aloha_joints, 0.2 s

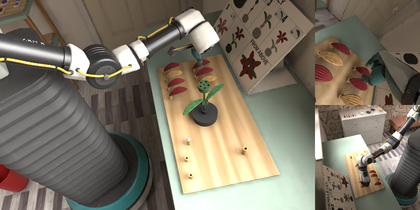R joints 40 7 55 40 -75 -75, 606 -201 74, 14 -2 -99, 42 91 4, 17, tips 15 24 124, 15 70 126, 7 44 74, -10 41 66, -21 39 60. Torso joints 448. Base. Camera 183 -711 712, 22 55 -80, 81 -56 -16
[0.695, 0.120, 0.955, 0.699, -1.302, -1.306, 0.18, 0.015, 0.024, 0.124, 0.015, 0.070, 0.126, 0.007, 0.044, 0.074, -0.010, 0.041, 0.066, -0.021, 0.039, 0.060, 0.448, 0.000, 0.000, 0.000]

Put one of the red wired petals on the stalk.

[0.690, 0.111, 0.946, 0.691, -1.279, -1.308, 0.18, 0.015, 0.024, 0.124, 0.015, 0.070, 0.126, 0.006, 0.044, 0.074, -0.010, 0.041, 0.065, -0.021, 0.039, 0.059, 0.448, 0.000, 0.000, 0.000]
